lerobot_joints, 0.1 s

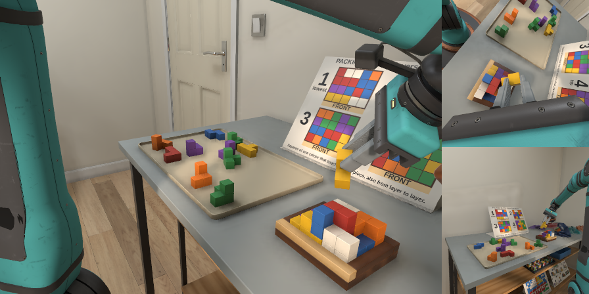R joints 56 -2 111 30 98 2, 412 -326 152, 19 62 -76, 83 32 46, 21. Camera -19 -463 321, 68 64 -35, 68 -73 0
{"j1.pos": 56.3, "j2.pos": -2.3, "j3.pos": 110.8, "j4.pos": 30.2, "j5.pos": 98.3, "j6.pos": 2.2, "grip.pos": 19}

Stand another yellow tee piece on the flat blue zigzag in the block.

{"j1.pos": 58.9, "j2.pos": -2.2, "j3.pos": 108.8, "j4.pos": 26.8, "j5.pos": 99.7, "j6.pos": 24.1, "grip.pos": 0}
